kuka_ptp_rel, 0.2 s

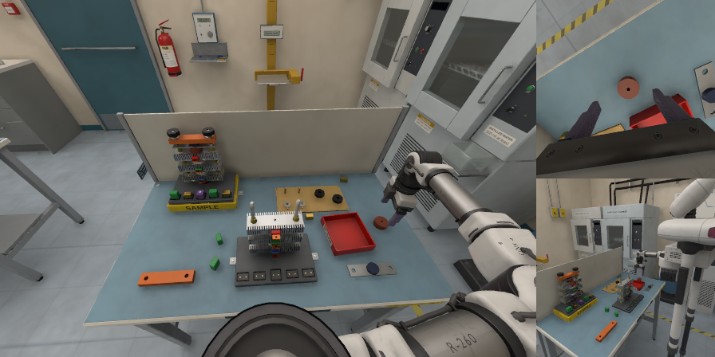R joints 77 92 -96 78 -87 83 96, 716 -378 79, 2 0 -100, -100 10 -2, 91. Torso joints 668. Base. Camera 252 8 644, 72 7 -69, 9 -100 0

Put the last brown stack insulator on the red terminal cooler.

PTP_REL {A1 -0.38, A2 -1.13, A3 -0.89, A4 -1.05, A5 -0.78, A6 -1.14, A7 -0.37}
